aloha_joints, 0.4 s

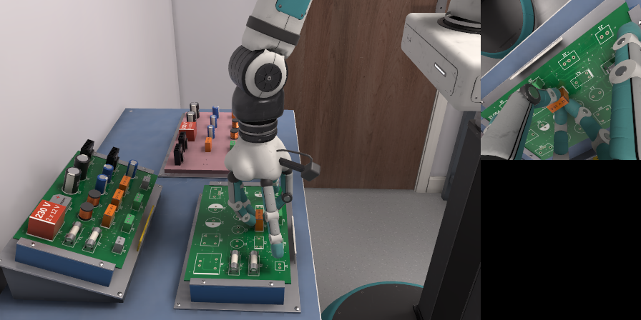R joints -30 41 114 7 23 24, 461 244 53, -1 5 -100, 100 -1 -1, 11, tips 0 -15 147, 100 -32 140, 7 10 147, -7 11 147, -89 -29 145. Torso joints 816. Base. Camera 455 846 516, 5 -86 -51, -100 -5 -1
[-0.521, 0.722, 1.998, 0.116, 0.408, 0.422, 0.07, 0.000, -0.015, 0.147, 0.100, -0.032, 0.140, 0.007, 0.010, 0.147, -0.007, 0.011, 0.147, -0.089, -0.029, 0.145, 0.816, 0.000, 0.000, 0.000]

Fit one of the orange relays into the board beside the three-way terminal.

[-0.521, 0.721, 2.001, 0.116, 0.407, 0.421, 0.11, 0.000, -0.019, 0.147, 0.100, -0.033, 0.140, 0.010, 0.013, 0.147, -0.010, 0.014, 0.146, -0.089, -0.029, 0.145, 0.816, 0.000, 0.000, 0.000]
